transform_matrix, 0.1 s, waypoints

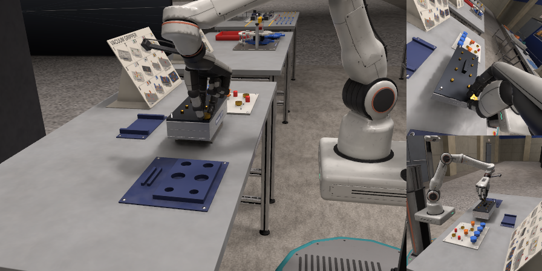R 522 135 108, 1 -1 -100, -24 -97 1, 9, tips 20 50 176, 33 73 178, 9 89 179, -14 61 80, -32 60 73. Base. Camera 251 1203 468, 23 -90 -37, -97 -23 -4
matrix: 0.971 -0.240 0.005 0.522 -0.240 -0.971 -0.007 0.135 0.007 0.005 -1.000 0.108; gripper: 0.009; thumb: 0.020 0.050 0.176; index: 0.033 0.073 0.178; middle: 0.009 0.089 0.179; ring: -0.014 0.061 0.080; little: -0.032 0.060 0.073
base: 0.000 0.000 0.000

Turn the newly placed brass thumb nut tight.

matrix: 0.940 -0.340 -0.004 0.516 -0.340 -0.940 -0.006 0.135 -0.001 0.007 -1.000 0.105; gripper: 0.000; thumb: 0.025 0.083 0.163; index: 0.029 0.058 0.171; middle: 0.007 0.068 0.169; ring: -0.014 0.060 0.080; little: -0.031 0.060 0.073
base: 0.000 0.000 -0.001
